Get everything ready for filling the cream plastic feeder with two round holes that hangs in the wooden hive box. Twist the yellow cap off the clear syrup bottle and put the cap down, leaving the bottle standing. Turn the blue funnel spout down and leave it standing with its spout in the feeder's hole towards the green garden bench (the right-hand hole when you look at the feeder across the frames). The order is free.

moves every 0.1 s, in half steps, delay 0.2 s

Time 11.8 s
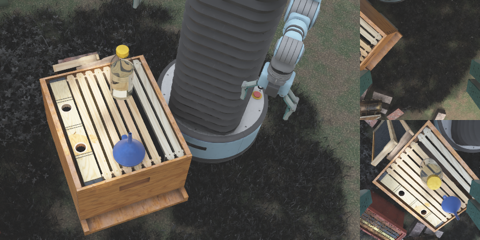C555 R478771552500600500593500463120e479722612 L589771453500600500593500463120e611730507

hold
R500502498500506500500 L492504502500506504500
R498506496498518500500 L480508504500516508500
R496510492498534500500 L462516508500530518500
R494516488498550500500 L442524513500542528500
R494520484496562500500 L426526519496552536500
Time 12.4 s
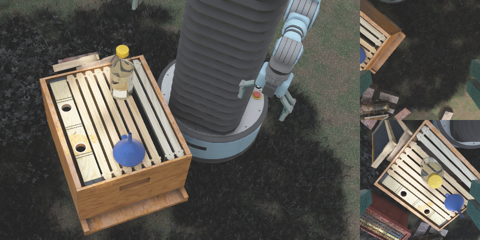C555 R478772551500600499589500454120e480722612 L586773454496600500589504455120e610731507

R494522484496568500500 L418522523492554540500
R494522484496568500500 L416516527491554544500
R496522486498568500500 L414512529489552548500
R498522486498566500500 L416504527485546548500
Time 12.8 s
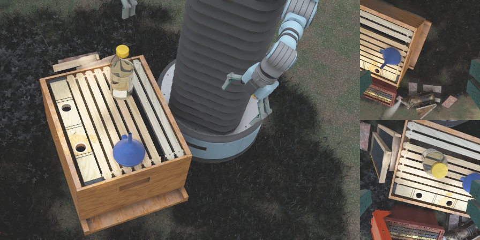C555 R476777548500600497558498419120e483726609 L570778458471596504562522425120e610732510

R500522486496568500500 L414498529481544552500
R500522486496570500500 L414490529477540554500
R500524488498568498460 L420482525473532556500
R502524488498566498460 L424476521471526556500
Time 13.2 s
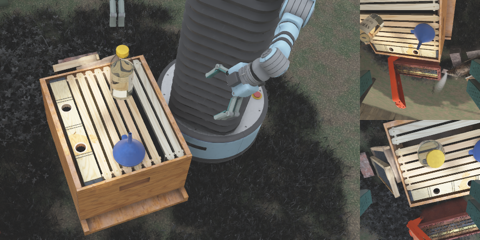C555 R476782545499600496510496401120e487731606 L551779464441580509522527406120e609734514

R506524488498566498460 L432474517469518554500
R506524486500568498470 L446474511471512546500
R506524488500566498500 L468480504478504532500
R508524488500568498500 L482488500488500520500
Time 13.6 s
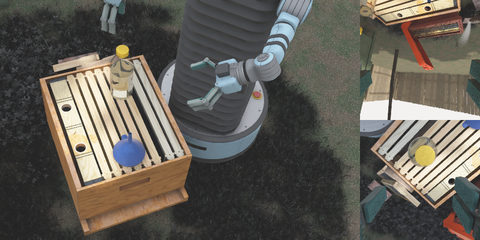C555 R476788542499600496460496409079e492735603 L536774468416554507497509400120e609737518

R512524488500570498500
R512524488500568498500
R514524488500566500500 L500498500500500502500
R514524488502566500500
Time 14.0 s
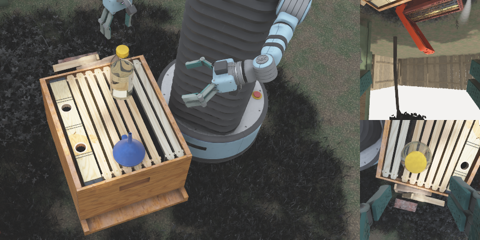C555 R478793539499600497419498441078e497738598 L532772469410544505495500400120e609738520

R516524488502568498500
R518522488502562498500
R516518492502550500500
R510510494500534500500
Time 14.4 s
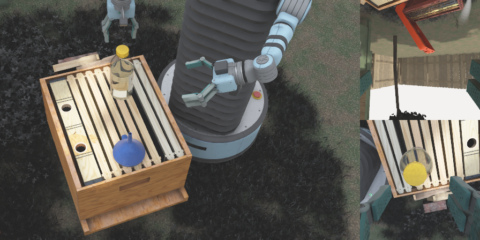C555 R481799537500600499401500488078e503741594 L532772469410544505495500400120e609738520

R506504496500518500500
hold
hold
R500502500
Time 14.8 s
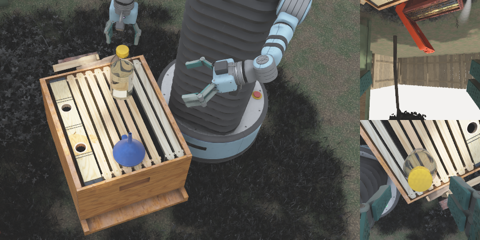C555 R483801536500600500401500510078e506743591 L532772469410544505495500400120e609738520

R500510500500500500500
R500520500500502500500
R500534500500506500500
R500544502498508500500
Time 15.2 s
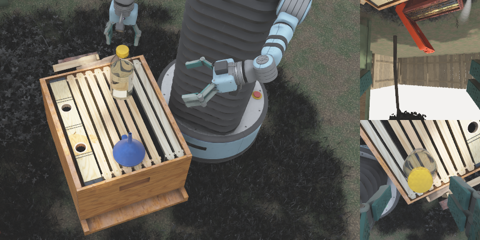C555 R483802535500600500401500511078e506743591 L532772469410544505495500400120e609738520

R500544502498506502500
R500536502500504502500
R500520500500504500500
R500508500
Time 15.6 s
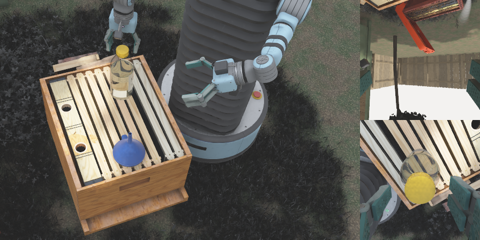C555 R483812536500600500401500515078e508743590 L532772469410544505495500400120e609738520

hold
hold
R500500500500500502460
R500500500500500500460
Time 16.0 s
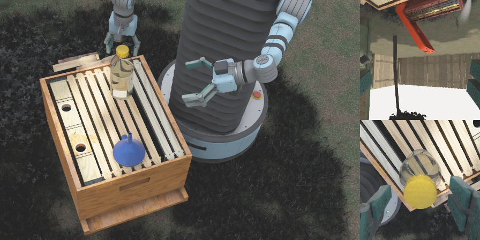C555 R483814536500600500401500517078e508743589 L532772469410544505495500400120e609738520

R500500500500500500460
R500500502500500500460
R500500502500500500460
R500500500500500500490
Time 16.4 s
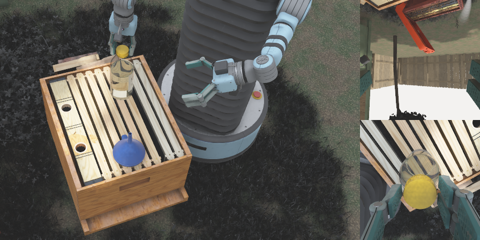C555 R483814536500600500401500517042e508743589 L532772469410544505495500400120e609738520

R500500500500500500490
R500500500500500500490
hold
hold
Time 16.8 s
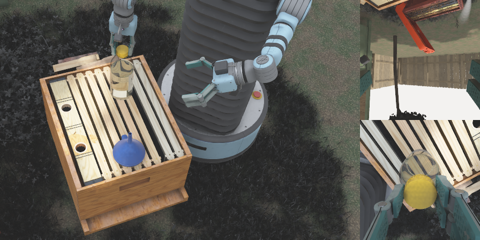C555 R483814536500600500401500516042e508743589 L532772469410544505495500400120e609738520

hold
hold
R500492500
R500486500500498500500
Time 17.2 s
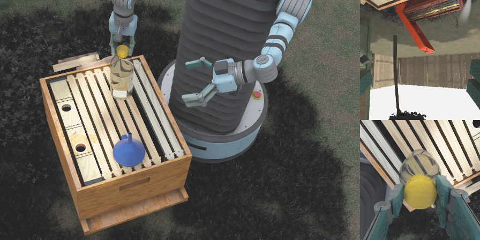C555 R483814536500600500401500516041e508743589 L532772469410544505495500400120e609738520

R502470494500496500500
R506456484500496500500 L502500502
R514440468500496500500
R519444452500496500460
